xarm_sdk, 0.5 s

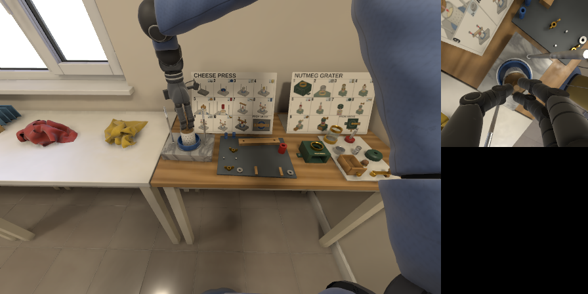R 711 78 967, -3 -4 -100, -92 -38 4, 2, tips 0 -13 177, 15 15 179, -15 8 176. Base. Head -6 42. Camera 139 -11 1350, 73 -8 -68, -11 -99 0
arm.set_servo_cartesian([710.7, 77.8, 966.5, 177.7, -1.4, -67.6])
arm.set_gripper_position(14)
arm.move_thumb(0.0, -13.5, 176.5)
arm.move_index(15.2, 15.4, 178.5)
arm.move_middle(-15.2, 7.5, 176.3)
base.move(0.0, 0.0, 0.0)
head.move(-6.0, 42.3)

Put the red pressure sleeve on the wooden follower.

arm.set_servo_cartesian([710.0, 75.4, 1019.7, 179.7, -0.1, -67.6])
arm.set_gripper_position(229)
arm.move_thumb(0.0, -35.8, 176.5)
arm.move_index(15.2, 35.9, 178.4)
arm.move_middle(-15.2, 33.0, 178.3)
